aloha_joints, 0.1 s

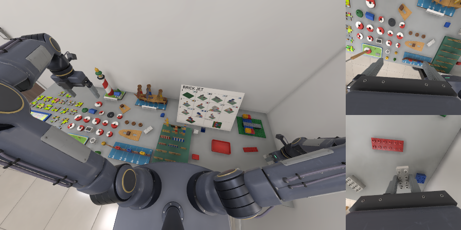R joints 66 35 4 96 -20 33 -63, 253 -586 68, 0 0 -100, 27 -96 0, 31. L joints 10 13 -16 77 -15 83 -24, 416 454 398, 0 0 -100, 0 -100 0, 110. Torso joints 563. Base. Camera 43 3 806, 56 3 -83, 6 -100 0
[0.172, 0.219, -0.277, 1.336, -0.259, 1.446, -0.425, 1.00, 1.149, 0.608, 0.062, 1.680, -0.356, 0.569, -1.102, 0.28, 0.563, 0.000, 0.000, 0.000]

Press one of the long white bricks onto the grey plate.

[0.173, 0.219, -0.277, 1.336, -0.259, 1.447, -0.426, 1.00, 1.003, 0.630, 0.028, 1.609, -0.341, 0.634, -0.930, 0.00, 0.563, 0.000, 0.000, 0.000]
